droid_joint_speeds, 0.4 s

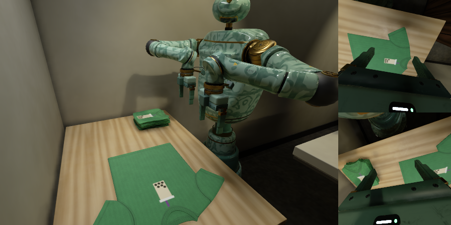R joints 96 8 -95 119 -123 103 -99, 287 22 250, 0 0 -100, 3 100 0, 105. L joints 59 73 -53 131 127 -122 95, 341 317 255, 0 0 -100, 3 100 0, 105. Torso joints 395. Base. Camera 715 807 560, -36 -84 -40, -92 39 0

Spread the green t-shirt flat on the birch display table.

[-0.06, 0.09, -0.02, -0.03, -0.06, 0.01, 0.25, 0.12, -0.09, -0.04, 0.04, -0.05, -0.08, 0.01, -0.41, 0.12, 0.000, 0.000, 0.000, 0.000]
